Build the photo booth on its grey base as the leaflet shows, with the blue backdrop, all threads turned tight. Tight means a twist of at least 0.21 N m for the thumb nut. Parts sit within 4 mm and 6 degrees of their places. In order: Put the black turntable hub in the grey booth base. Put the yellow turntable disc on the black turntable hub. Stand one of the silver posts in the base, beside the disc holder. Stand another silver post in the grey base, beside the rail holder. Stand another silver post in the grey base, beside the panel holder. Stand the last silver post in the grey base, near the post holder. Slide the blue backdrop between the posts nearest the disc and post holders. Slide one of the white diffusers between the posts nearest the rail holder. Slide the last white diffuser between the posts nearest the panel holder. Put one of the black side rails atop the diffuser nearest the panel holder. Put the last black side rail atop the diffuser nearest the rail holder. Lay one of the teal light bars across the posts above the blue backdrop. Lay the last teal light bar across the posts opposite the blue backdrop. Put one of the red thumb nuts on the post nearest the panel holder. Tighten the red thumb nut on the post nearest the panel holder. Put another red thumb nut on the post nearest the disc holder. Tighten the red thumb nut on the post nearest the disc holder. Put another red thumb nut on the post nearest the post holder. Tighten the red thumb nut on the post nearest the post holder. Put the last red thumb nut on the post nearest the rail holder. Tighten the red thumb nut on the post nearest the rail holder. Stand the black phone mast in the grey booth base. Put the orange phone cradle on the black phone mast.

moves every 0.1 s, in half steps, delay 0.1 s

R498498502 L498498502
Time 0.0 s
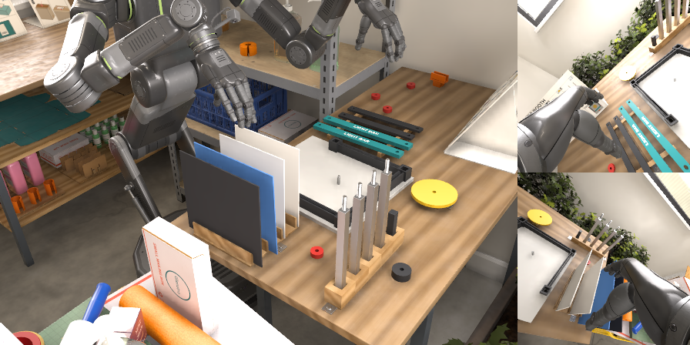C534 R480637516500600500566500425096t515488623i521606624m504606625r487607622l472604602e392622526 L571639595500600500435500576096t515512623i521394624m504394625r487393622l472396602e529654646

R498488502
R498470502
R500454502
R500448502 L500498502
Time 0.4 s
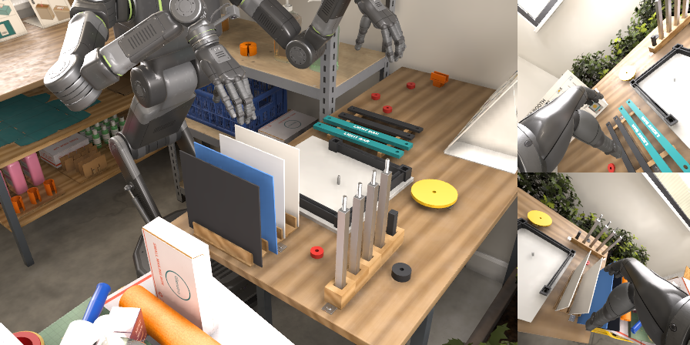C534 R480633516500600500566500425096t515488623i521606624m504606625r487607622l472604602e393621525 L571639595500600501435500576096t515512623i521394624m504394625r487393622l472396602e529654646

R500452502
R500460502
R498476502
hold
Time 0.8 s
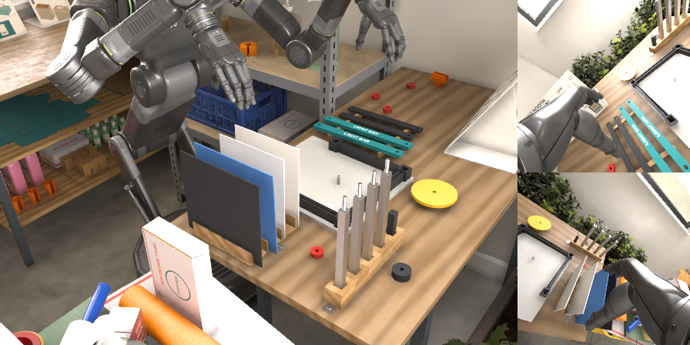C534 R480625516500600500566500425096t515488623i521606624m504606625r487607622l472604602e395616525 L572639595500600500435500576096t515512623i521394624m504394625r487393622l472396602e529654646

R498496502
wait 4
R497496504
hold
hold
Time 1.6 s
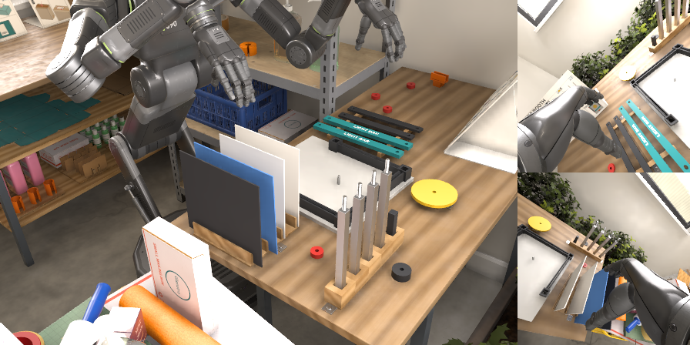C534 R480624516500600500566500425096t515488623i521606624m504606625r487607622l472604602e396615524 L571639595500600500435500576096t515512623i521394624m504394625r487393622l472396602e529654646

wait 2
R499498504
R503500506504500499500
R507504511508500497500
R510506517513500494500e500502500
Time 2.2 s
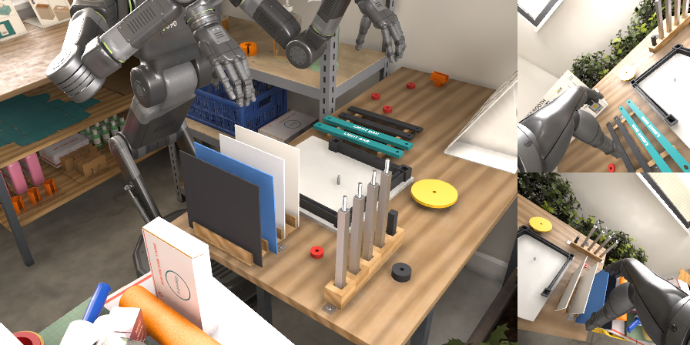C534 R480624517501600502566501425096t515488623i521606624m504606625r487607622l472604602e396615524 L571639595500600500435500576096t515512623i521394624m504394625r487393622l472396602e529654646

R511508524517500492500e498500500
R514510528523502493500e498498500
R518510533529504492500e500498500
R521510539534504490500e500498500
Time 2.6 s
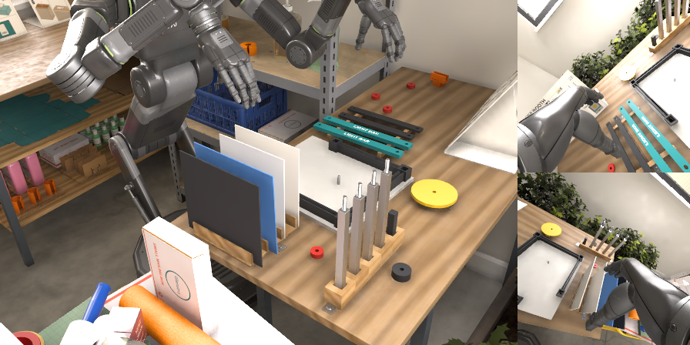C534 R483627522505599515565508425096t515488623i521606624m504606625r487607622l472604602e396615525 L571639595500600500435500576096t515512623i521394624m504394625r487393622l472396602e529654646

R522510545540506489500e498500500
R524506550544508488500e498500500
R525502554550510488500e498500500
R525498558556514489500e498500500
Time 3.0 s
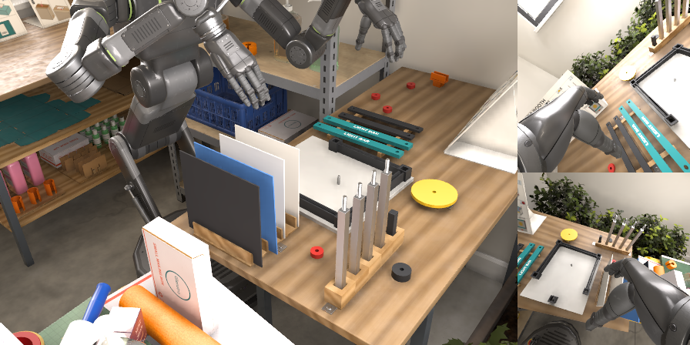C534 R489628532514590541563524426096t515488623i521606624m504606625r487607622l472604602e396615524 L572639595500600500435500576096t515512623i521394624m504394625r487393622l472396602e529654646

R525492558564516490500e496500499
R527482558568520491500e496500499
R527474556573522494500e498500500
R527464552579526496500e498500500
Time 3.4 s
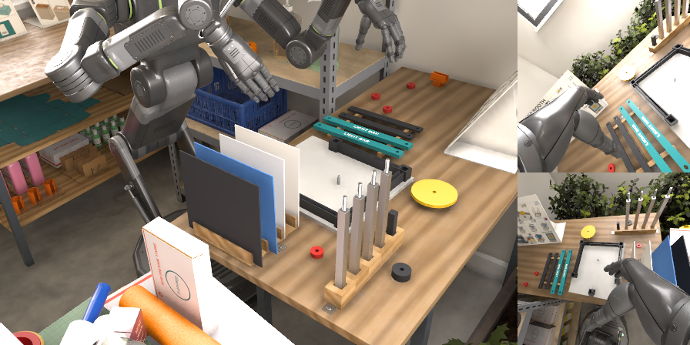C534 R495626544526564573557551435096t515488623i521606624m504606625r487607622l472604602e395615524 L571639595500600500435500576096t515512623i521394624m504394625r487393622l472396602e529654646

R529456542585530499500e498500500
R530448532588532504500e498500500
R532440518594534508500e498498500
R534436504599536511500e498498500
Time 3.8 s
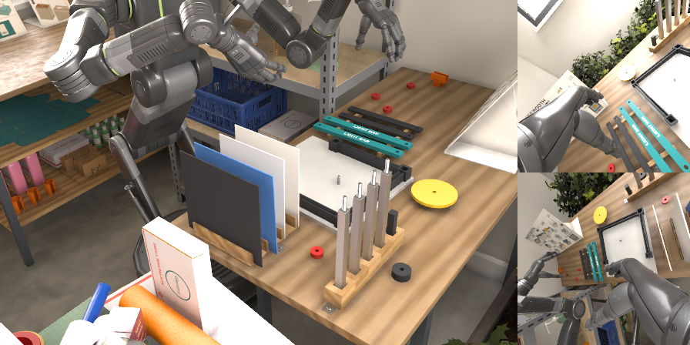C534 R501615552543515589546581464096t515488623i521606624m504606625r487607622l472604602e395615524 L571639595500600500435500576096t515512623i521394624m504394625r487393622l472396602e529654646

R534434486603536516500e498498500
R534434468607536518500e498500500
R533438450610536521500e496502499
R531444432614538523500e496502499
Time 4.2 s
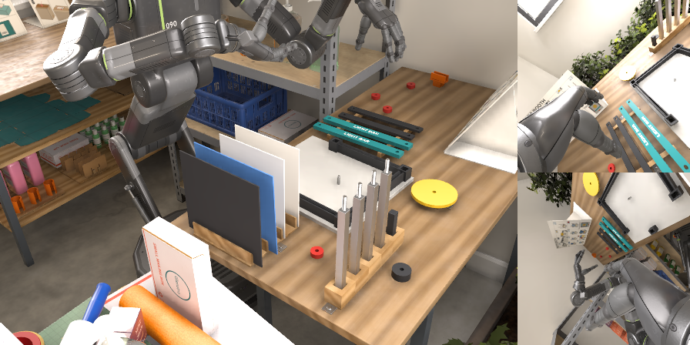C534 R510600548565463567534592519096t515488623i521606624m504606625r487607622l472604602e394614524 L572639595500600500435500576096t515512623i521394624m504394625r487393622l472396602e529654646

R526438423613538517500e488504500
R514424425610538509500e484506500
R502420428607538502500e476512501
R489432428605536502500e476512501
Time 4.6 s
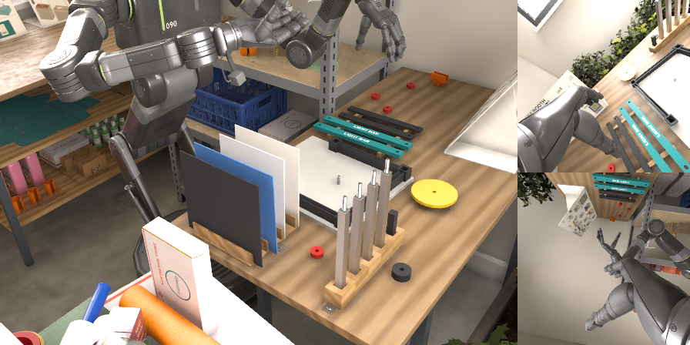C534 R515586530580440508538559571096t515488623i521606624m504606625r487607622l472604602e392614524 L572639595500600501435500576096t515512623i521394624m504394625r487393622l472396602e529654646

R479452429604534504500
R472464436606528504500
R468466449610518507500
R468470466616510507500
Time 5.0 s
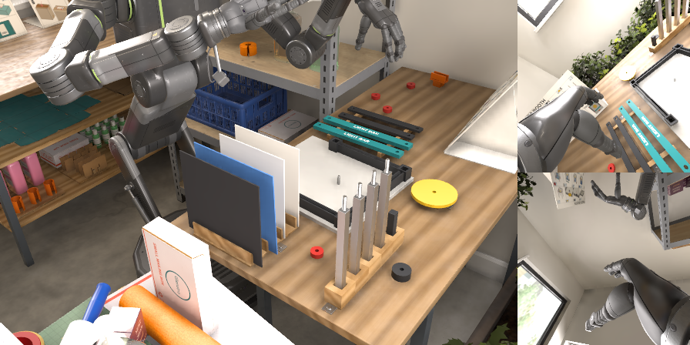C534 R511578514577459451554501584096t515488623i521606624m504606625r487607622l472604602e386616524 L571639595500600500435500576096t515512623i521394624m504394625r487393622l472396602e529654646

R466482481618506510500
R466502498615504513500e478474499
R466516510611504517500e480478499
R477538509602510522500e492482499
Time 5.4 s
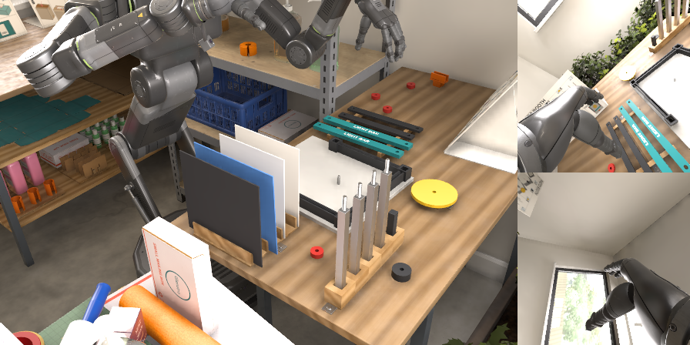C534 R505578510575512435560446559096t515488623i521606624m504606625r487607622l472604602e381611524 L571639595500600500435500576096t515512623i521394624m504394625r487393622l472396602e529654646

R489558492589520526500e504478499
R497566479577528528500e516476498
R495570477571532530500e525476497
R488566486565534529500e525478497
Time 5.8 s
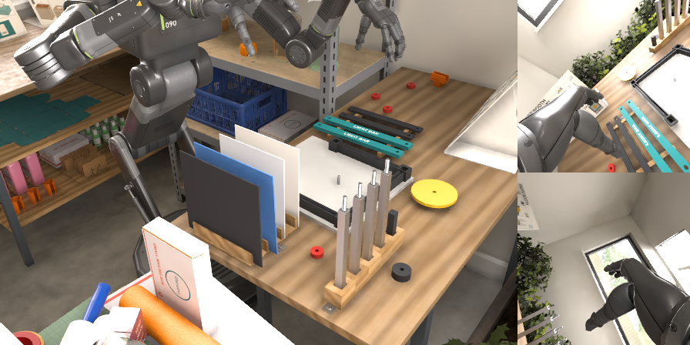C534 R502592508560561448575435511096t515488623i521606624m504606625r487607622l472604602e381607524 L571639595500600500435500576096t515512623i521394624m504394625r487393622l472396602e528654646

R481560493559534528500e527480497
R476550501553534527500e522478499
R471546504547534526500e518476500
R471540508541534524500
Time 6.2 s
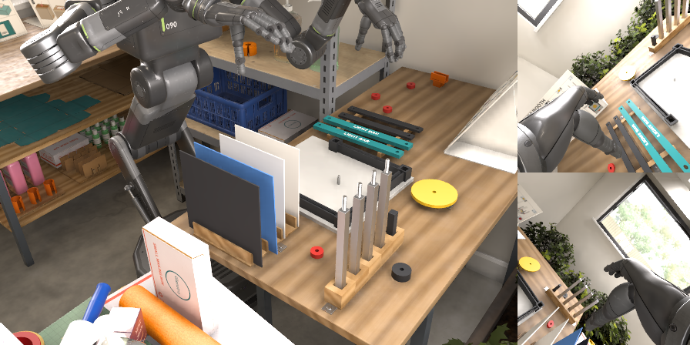C534 R497605507536587467583454469096t515488623i521606624m504606625r487607622l472604602e386603523 L571639595500600501435500576096t515512623i521394624m504394625r487393622l472396602e529654646

R469536508537534523500
R468534510533532523500
R468522512528528520500e516484500
R470518512522526519500e508478501
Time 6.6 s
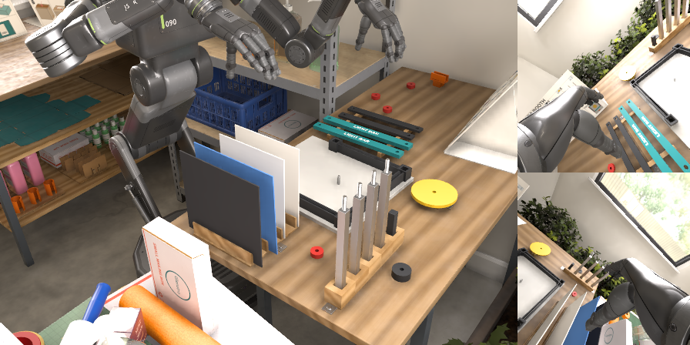C534 R491613509517597485578478442096t515488623i521606624m504606625r487607622l472604602e389600523 L571639595500600500435500576096t515512623i521394624m504394625r487393622l472396602e528654647

R472514510518522517500e510482501 Le503502496
R474508511516520514500
R476512511515516512500
R483500508509514509500
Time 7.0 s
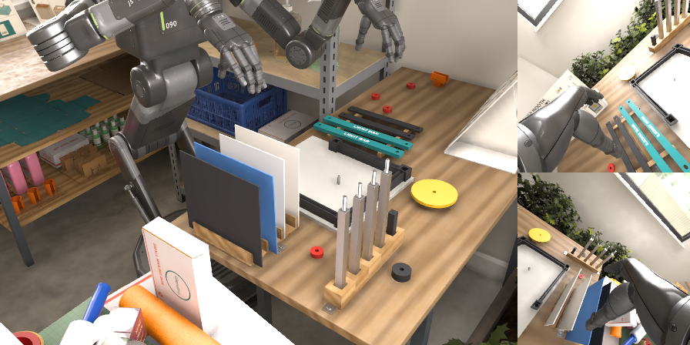C534 R485617512504600496570494429096t515488623i521606624m504606625r487607622l472604602e391597524 L571639595500600501435499576096t515512623i521394624m504394625r487393622l472396602e528654646

R487502506505510507500
R491502505503506504500
R496500503502502502500
hold
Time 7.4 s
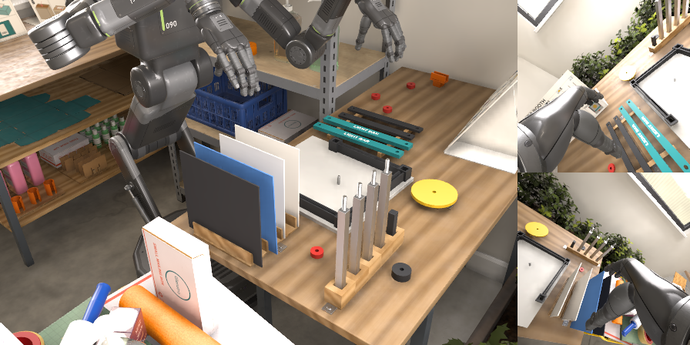C534 R482617513500600500565500424096t515488623i521606624m504606625r487607622l472604602e392596524 L571639595500600500435500576096t515512623i521394624m504394625r487393622l472396602e528654646

hold
L498488482
L497476459
L497462435e515456466
L498456423e521446466
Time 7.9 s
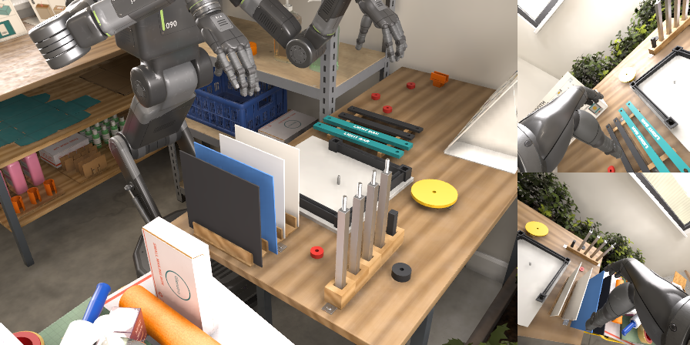C534 R482617513500600500565500424096t515488623i521606624m504606625r487607622l472604602e392596524 L571637592500600500435500576096t515512623i521394624m504394625r487393622l472396602e529652643

R498498502 L499452415e525438467
L497452415e523434467
L498454423e522434473
L497460433e513440476
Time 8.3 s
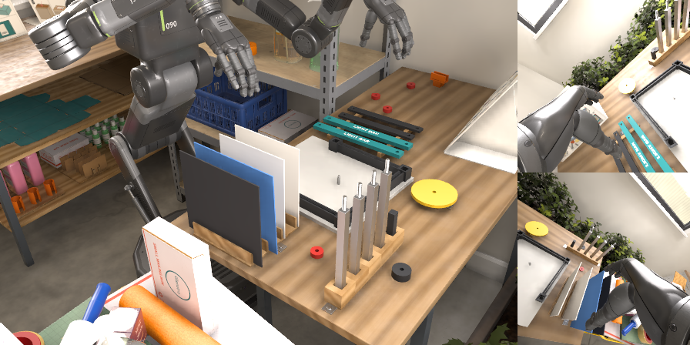C534 R482617513500600500565500424096t515488623i521606624m504606625r487607622l472604602e392596524 L571629575500600501435499576096t515512623i521394624m504394625r487393622l472396602e533640636

L499470449e510454483
L499478464e509464491
L498486482e508480499
hold
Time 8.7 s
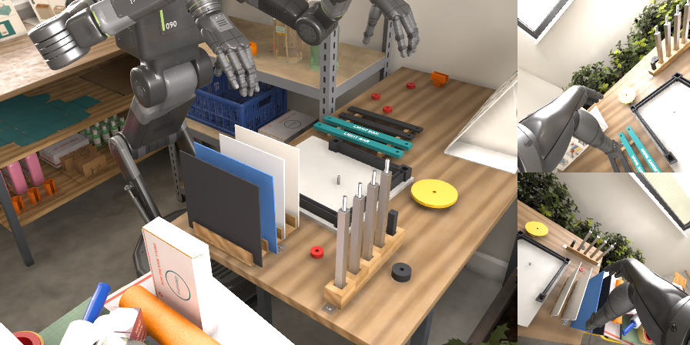C534 R482617513500600500565500424096t515488623i521606624m504606625r487607622l472604602e392596524 L571623564500600501435499576096t515512623i521394624m504394625r487393622l472396602e536630633

L500498502
L499498504498500500500
hold
hold
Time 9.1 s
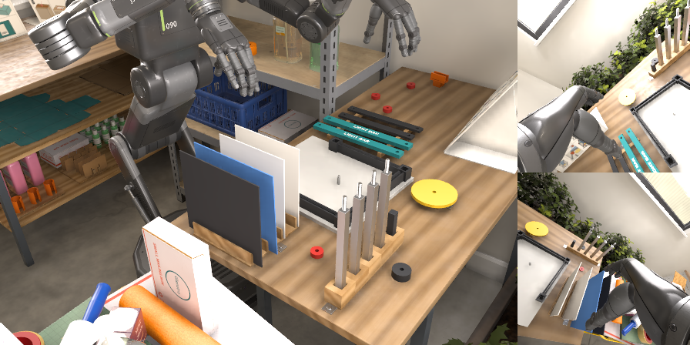C534 R482617513500600500565500424096t515488623i521606624m504606625r487607622l472604602e392596524 L571622563500600500435500576096t515512623i521394624m504394625r487393622l472396602e536629633

B501500497
B506500488
B512499475
B518498462
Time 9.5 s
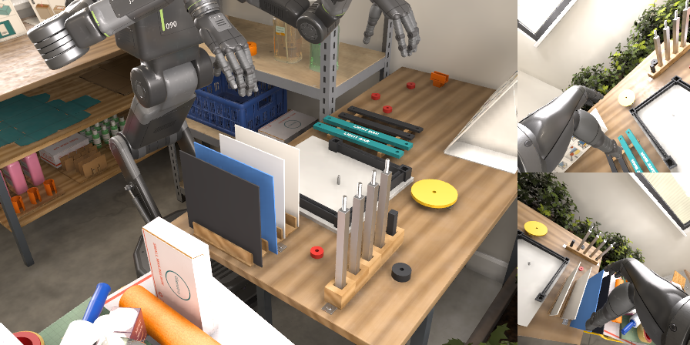C534 R481617512500600500565500424096t515488623i521606624m504606625r487607622l472604602e391596524 L570622561500600500436500576096t515512623i521394624m504394625r487393622l472396602e537629631

B523497450
B528497440
L498498498 B532496432
B535496426
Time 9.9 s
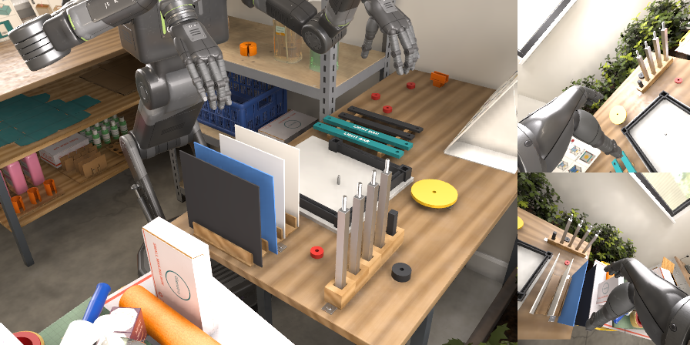C534 R468617498500600500553500415096t515488623i521606624m504606625r487607622l472604602e380596522 L563622534500600500447500585096t515512623i521394624m504394625r487393622l472396602e539629609

B536495422
B536495421
B536495423
B534496426
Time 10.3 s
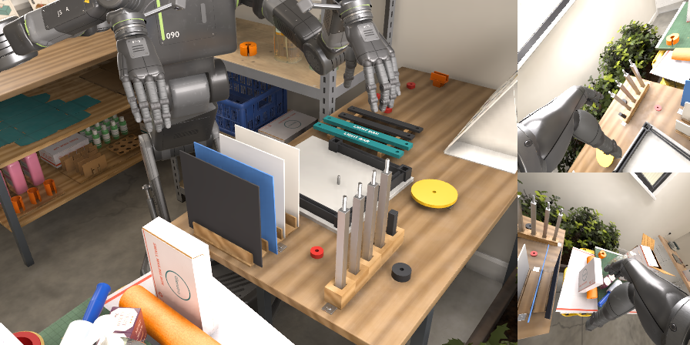C534 R442617480500600500534500406096t515488623i521606624m504606625r487607622l472604602e362596523 L543622494500600500466500594096t515512623i521394624m504394625r487393622l472396602e536629572

B531496432
B528496440
B524497450
B517499463
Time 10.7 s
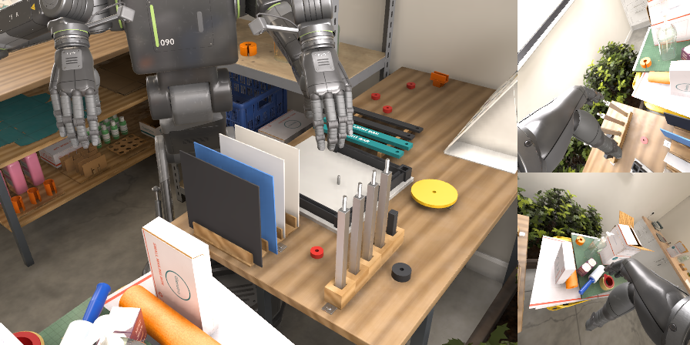C534 R416617469500600500514500401096t515488623i521606624m504606625r487607622l472604602e346596528 L518622463500600500486500599096t515512623i521394624m504394625r487393622l472396602e526629541

B511499476
B505500489
hold
hold
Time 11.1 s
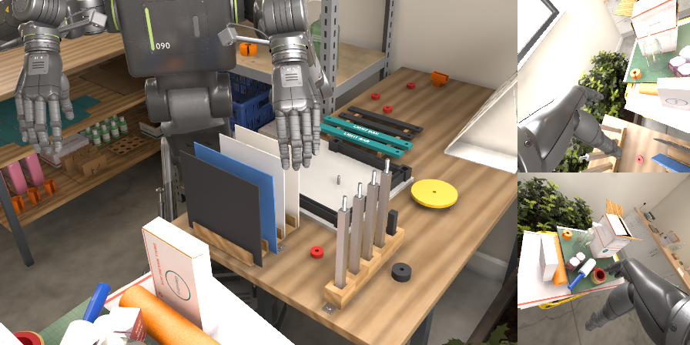C534 R405617466500600500506500400096t515488623i521606624m504606625r487607622l472604602e339596530 L506622452500600500494500600096t515512623i521394624m504394625r487393622l472396602e521629529

hold
hold
hold
hold
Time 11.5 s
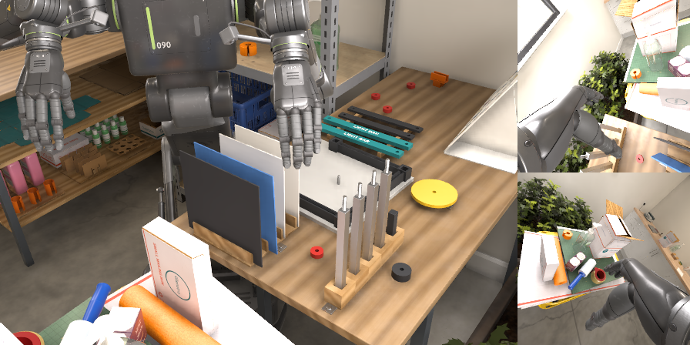C534 R406617467500600500506500400096t515488623i521606624m504606625r487607622l472604602e340596530 L507622453500600500494500600096t515512623i521394624m504394625r487393622l472396602e521629529

hold
hold
hold
hold
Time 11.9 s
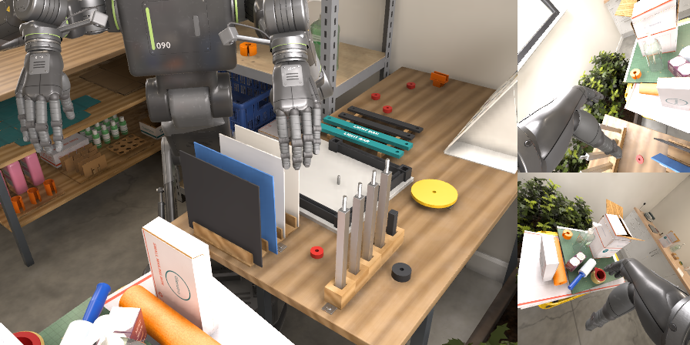C534 R405617467500600500506500400096t515488623i521606624m504606625r487607622l472604602e340596530 L506622453500600500494500600096t515512623i521394624m504394625r487393622l472396602e521629529

L530502504500504500500t500498501i500502501m500502500r500502500l500501501
L560506506500506500500t500493501i500507501m500508500r500508500l500505503
L594512508500510500500t500489501i500511501m500512500r500512500l500508504
L610516509500512500500t500487500i500513500m500512500r500512500l501508504
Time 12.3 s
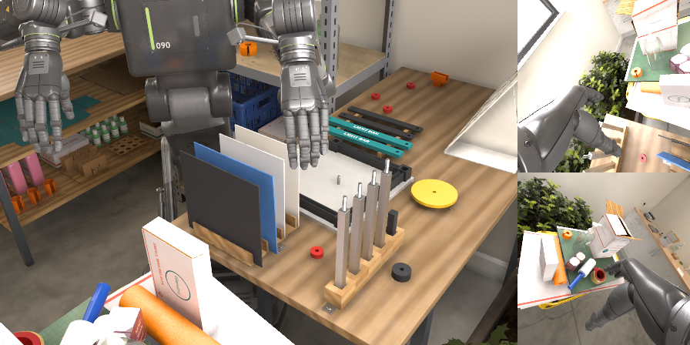C534 R405617467500600500506500400096t515488623i521606624m504606625r487607622l472604602e340596530 L511623453500600500496500600096t515509624i521398625m504397625r488397622l472397603e524629531

L622516510500514500500t500488500i500511500m500512500r500512500l501508504
L620516510498514500500t500488500i500511500m500512500r500512500l500508503
L619518512498514500500t500490500i500505500m500503500r500507500l500508502
L616522511500514500500t500497500i500501500m500501500r500501500l500504501
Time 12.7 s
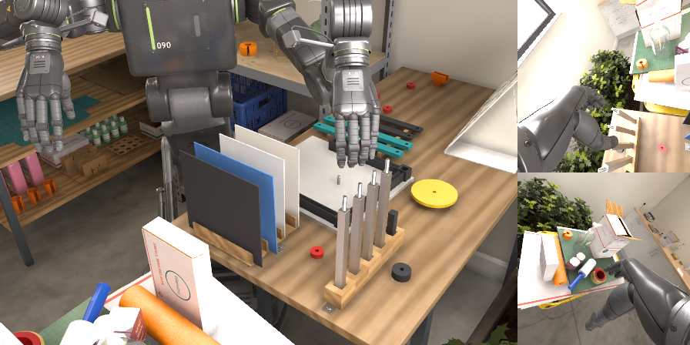C534 R406617467500600500506500400096t515488623i521606624m504606625r487607622l472604602e340596530 L534626454500600500505500600065t515493624i521414626m504413625r488413622l473409608e536629536

L612536509500516500500t500497500i500502500m500501500r500502500l500504500
L602552507500516500500t501485499i500509500m500506500
L582578507t499500500i500502500m500502500r500502500l500501500
L562594506498504500500t500504500m500501500
